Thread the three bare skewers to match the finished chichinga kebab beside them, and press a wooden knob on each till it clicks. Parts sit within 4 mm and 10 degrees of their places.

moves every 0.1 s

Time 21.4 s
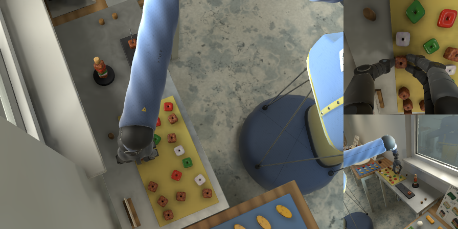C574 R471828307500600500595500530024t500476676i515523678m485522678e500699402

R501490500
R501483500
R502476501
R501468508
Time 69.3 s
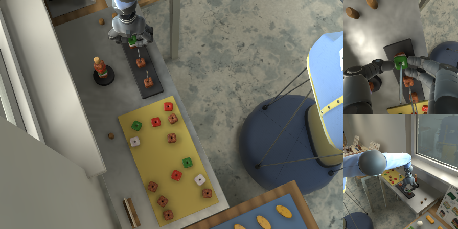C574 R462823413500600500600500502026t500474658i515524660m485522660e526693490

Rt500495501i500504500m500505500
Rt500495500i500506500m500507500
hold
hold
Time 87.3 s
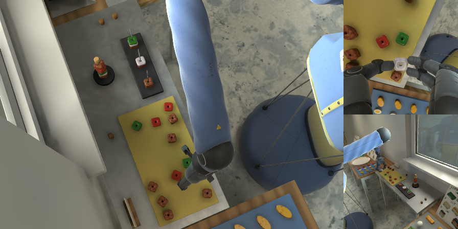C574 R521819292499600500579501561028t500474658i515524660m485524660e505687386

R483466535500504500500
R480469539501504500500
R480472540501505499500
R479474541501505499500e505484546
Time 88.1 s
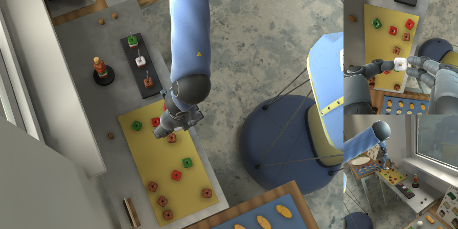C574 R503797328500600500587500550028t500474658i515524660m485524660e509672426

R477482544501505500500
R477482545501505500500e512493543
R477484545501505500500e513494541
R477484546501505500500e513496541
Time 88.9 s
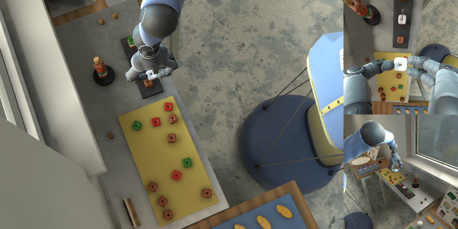C574 R482786367500600500593500538028t500474658i515524660m485524660e521669462

R486495528e508502520
R491497517
R496498509
R499499504
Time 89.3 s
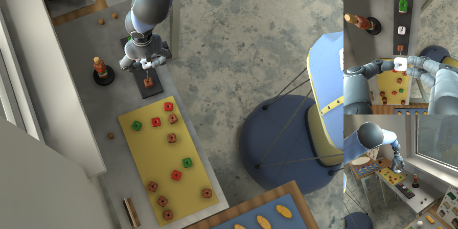C574 R479785374500600500593500537028t500474658i515524660m485524660e523669468

R500499501
hold
hold
hold
R501509499
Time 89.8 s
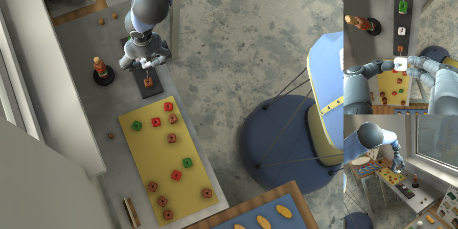C574 R478785375500600500593500537028t500474658i515524660m485524660e523669468

R501520500
R501528500
R501530499e492516500
R501523499
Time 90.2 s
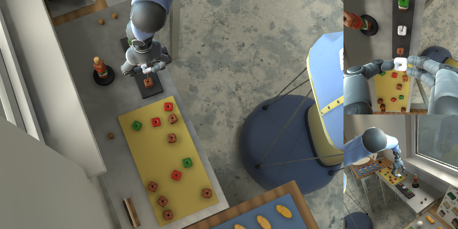C574 R478798375500600500593499537028t500474658i515524660m485524660e520675468

R502513499
R502511499500501501500
R502514500
R501524500
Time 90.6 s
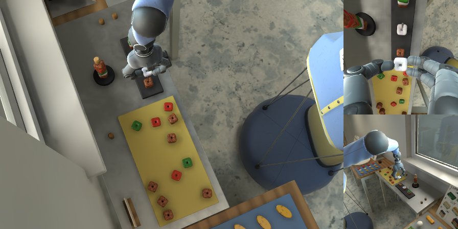C574 R478804375500600500593500536028t500474658i515524660m485524660e518679467

R500535499
R501540499e489525497
R501539499e490523497
R502531499e492520497
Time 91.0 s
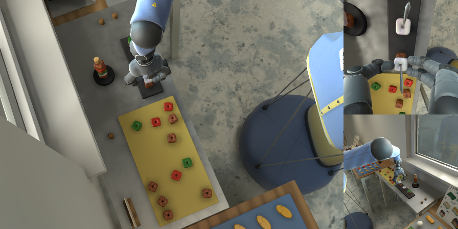C574 R478819375500600501593500536028t500474658i515524660m485524660e514688465

R502521499e495516500
R501509499e498509502
hold
Rt500502500i500497498
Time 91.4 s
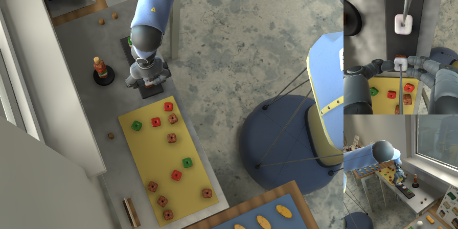C574 R478826375500600500593500536028t500474658i515524660m485524660e512691465

hold
hold
hold
Rt500501500i500499500m500499500
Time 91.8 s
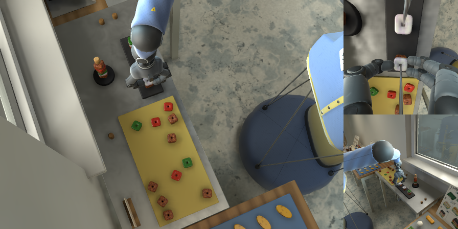C574 R478825375500600500593500536028t500474659i515524659m485524659e513691465

Rt500500499i500500501m500501500
Rt500499500i500502500m500502500
Rt500497500i500503500m500503500
Rt500496500i500504499m500504500
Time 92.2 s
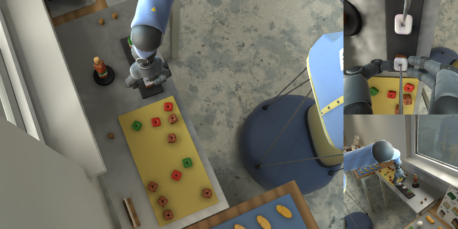C574 R478825375500600500593500536032t500472659i515526660m485526660e513691465

Rt500496500i500504500m500504500
Rt500497500
Ri500502501
Rm500501501
hold
R501493499i500501500m500501500
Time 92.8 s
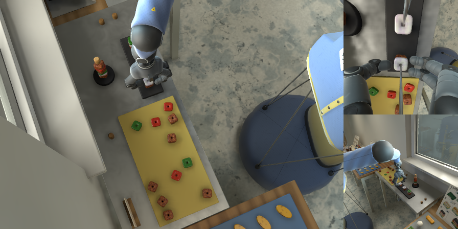C574 R478825375500600500593500536040t500468659i515530660m485530660e513691465

R501483499
R502468499
R502456499e510477506
R501454499e511475504
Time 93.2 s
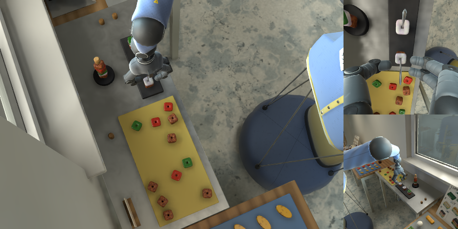C574 R478814375499600500593501536040t500468659i515530660m485530660e516685467

R501464498e508482502
R505476491500498499500e503489496
R510486479500495499500
R515494469501490500500
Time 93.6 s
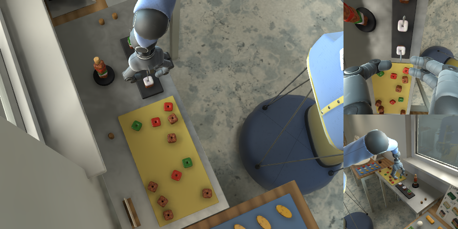C574 R479803372500600500593501538040t500468659i515530660m485530660e517678465

R517498465501485500500
R517501466500482500500
R516503470500481500500e492498477
R515504472500481500500e493497476
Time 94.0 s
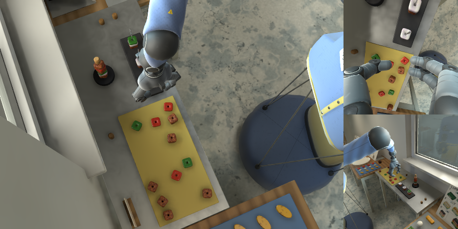C574 R486803359500600500582500558040t500468659i515530660m485530660e514676453

R515503471500481500500e493499476
R515504470499481499500e493501476
R515505470499481499500
R514506471500482500500
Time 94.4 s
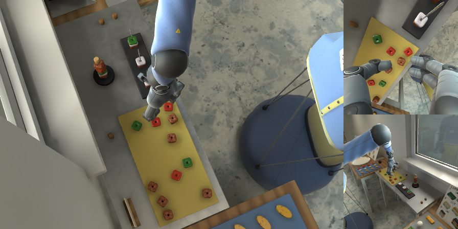C574 R493805345500600500559500581040t500468659i515530660m485530660e511675441

R515506471500482501500
R515506471500481500500
R515507471500481500500
R514507471499481500500e496501473
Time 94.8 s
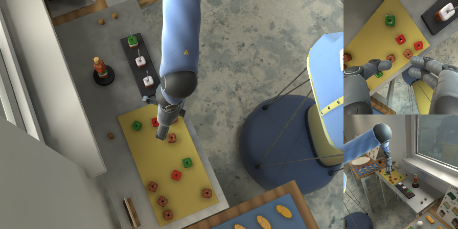C574 R499809333500600501534499594040t500468659i515530660m485530660e508675429

R515507471499481500500
R515508471500481500500
R514509472500482500500
R514509472500482500500
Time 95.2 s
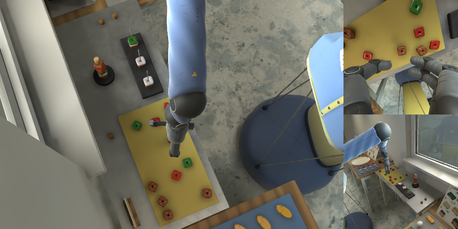C574 R504813321500600501507499600040t500468659i515530660m485530660e507676415

R514510472499481500500
R515512471499481500500
R516514469500482500500
R515516470500486500500e499509466
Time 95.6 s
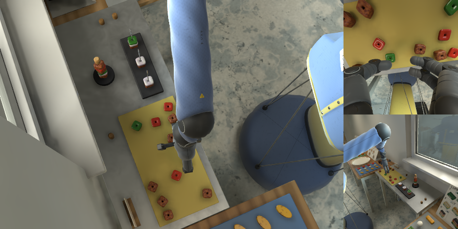C574 R510817310500600500482500598040t500468659i515530660m485530660e507678402

R512516475500492500500
R508512485499496501500
R504505494
hold
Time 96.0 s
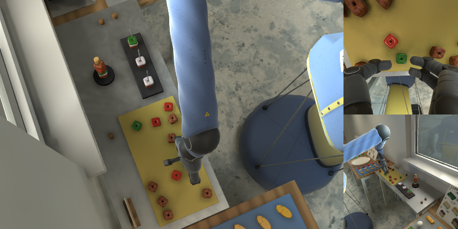C574 R514824301499600500471500596040t500468659i515530660m485530660e507681393

hold
R501508500500500500500
R501516500
R501520500
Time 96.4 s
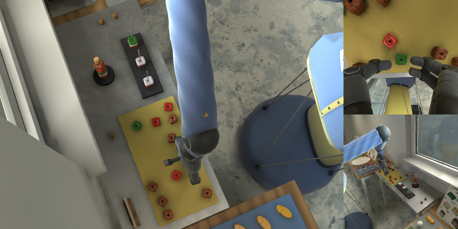C574 R514827302500600500471500596040t500468659i515530660m485530660e506684393

R500518500
R501514500500499500500
R501508500
R501503500
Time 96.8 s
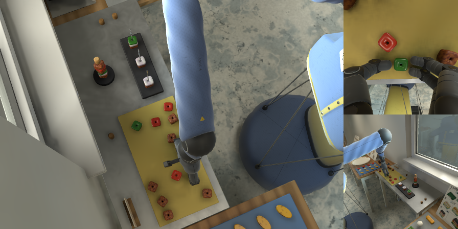C574 R513833302500600500470500595040t500468659i515530660m485530660e504688392

hold
Rm500500501
hold
Rt500505500i500496501m500497501
Rm500496501
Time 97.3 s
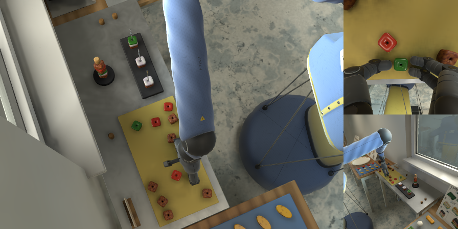C574 R513833302500600500470500595040t500468659i515530660m485530660e504688392

Rt500505500i500495500
Rt500503500i500495500m500495500
Rt500503500i500495500m500495500
Ri500495500
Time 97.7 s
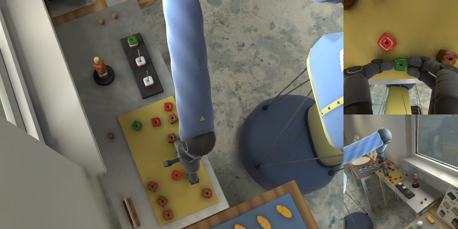C574 R513833302500600500470500595029t500473658i515525660m485525660e504688392

R502501499t500498500i500500501m500495500
Rt500498500m500500501
Rt500500499i500499500m500499500
Rt500503499i500498499
hold
Ri500497500m500498500
R502500499
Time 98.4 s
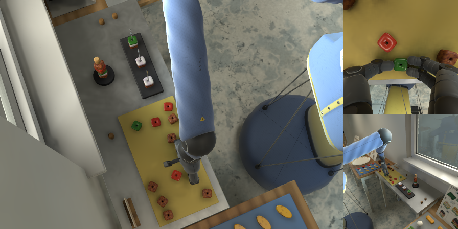C574 R513834302500600500470500595028t500473658i515524659m485524659e504688392

R502495499
R502488499t500503500
R500475501500501500500m500498499
R499464504500502500500i500497499e507475512
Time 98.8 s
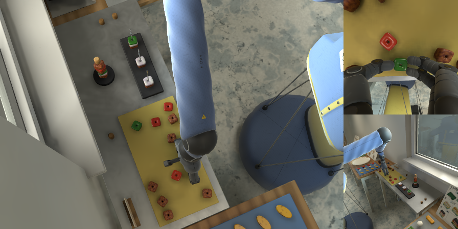C574 R513829302500600500471500596027t500474659i515523660m485524660e505685393

R495457511500506500500t500503499m500497499
R492455519500511500500
R490459525500516500500
R487465527501518500500
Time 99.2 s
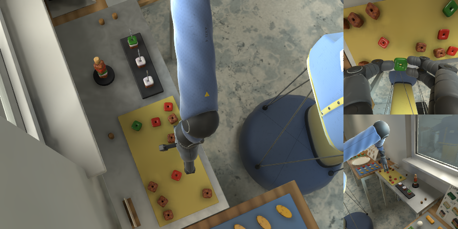C574 R510810310499600499486501599027t500474659i515523660m485523660e508673406

R486472530501518499500
R486475531501519499500e505490537
R485478533501519500500e506491537
R484480535501518500500e507492537
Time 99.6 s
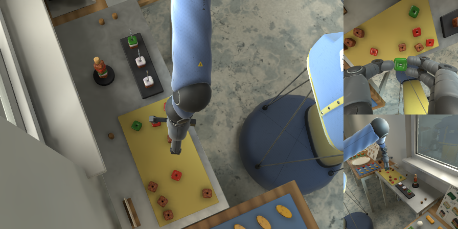C574 R503800323500600500513500599027t500474659i515523660m485523660e511668422

R484482536500518500500
R484483536500519500500
R484486537501519500500
R483487537501518500500
